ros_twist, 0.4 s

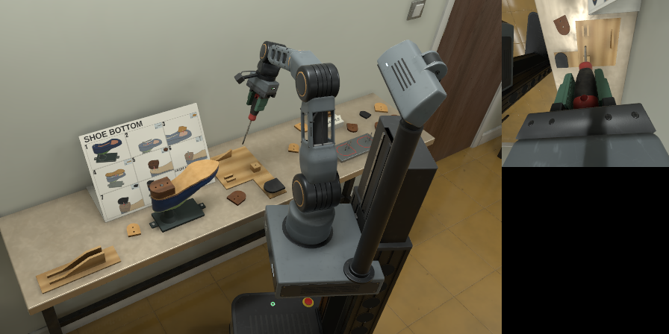R 194 -403 311, 24 15 -96, 56 -83 1, 32. Base. Camera 423 999 1293, -12 -74 -67, -99 10 7

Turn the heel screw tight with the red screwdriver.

twist: {linear: {x: 0.191, y: 0.160, z: 0.095}, angular: {x: -0.20, y: 0.15, z: 1.47}}
gripper: {position: 0.000}
cmd_vel: {linear: {x: 0.000, y: 0.000}, angular: {z: 0.000}}
